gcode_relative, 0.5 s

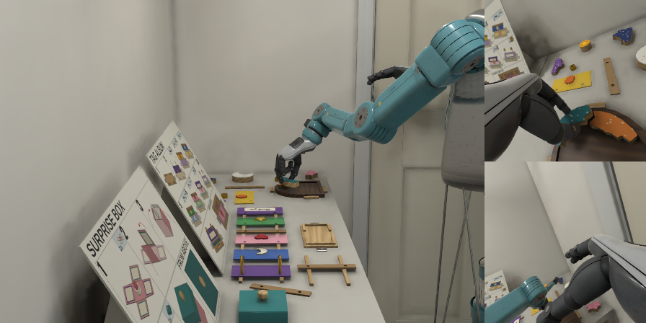R 457 -90 317, 11 93 -35, 97 -3 24, 96, tips 15 -12 123, 21 106 124, 4 106 125. L 611 191 48, 21 -3 -98, -23 -97 -2, 10, tips 15 -29 124, 16 -62 125, 6 -45 62. Base. Camera -651 1542 552, 71 -66 -24, -68 -73 -2

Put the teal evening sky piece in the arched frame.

T2 G91 G1 X0.6 Y0.3 Z-3.7 A0.1 B0.0 C0.8 S0.0
